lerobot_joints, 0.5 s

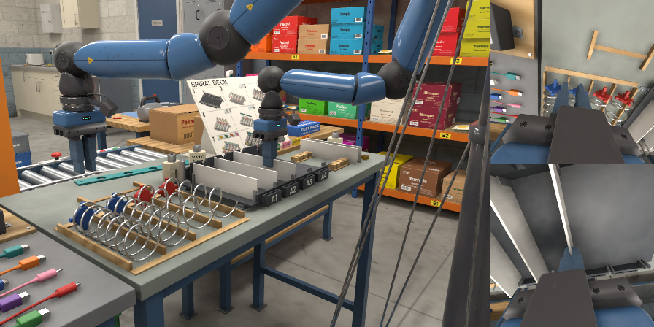R joints -35 11 85 0 -96 35, 426 27 916, 0 0 -100, 0 -100 0, 3. L joints 28 39 49 0 -89 -27, 590 482 971, 0 0 -100, 1 -100 0, 17. Torso joints 830. Base. Camera -222 920 1219, 61 -74 -27, -77 -64 1
{"right_j1.pos": -35.0, "right_j2.pos": 10.6, "right_j3.pos": 85.1, "right_j4.pos": 0.1, "right_j5.pos": -95.9, "right_j6.pos": 34.9, "right_grip.pos": 3, "left_j1.pos": 27.5, "left_j2.pos": 39.5, "left_j3.pos": 49.4, "left_j4.pos": -0.1, "left_j5.pos": -88.9, "left_j6.pos": -27.0, "left_grip.pos": 18, "t1.pos": 830.1, "forward.pos": 0.0, "left.pos": 0.0, "turn_left.pos": 0.0}

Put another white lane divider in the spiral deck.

{"right_j1.pos": -35.0, "right_j2.pos": 10.6, "right_j3.pos": 84.4, "right_j4.pos": 0.1, "right_j5.pos": -95.1, "right_j6.pos": 35.4, "right_grip.pos": 23, "left_j1.pos": 27.5, "left_j2.pos": 39.5, "left_j3.pos": 49.3, "left_j4.pos": -0.1, "left_j5.pos": -88.9, "left_j6.pos": -27.0, "left_grip.pos": 18, "t1.pos": 830.1, "forward.pos": 0.0, "left.pos": -0.1, "turn_left.pos": 0.0}
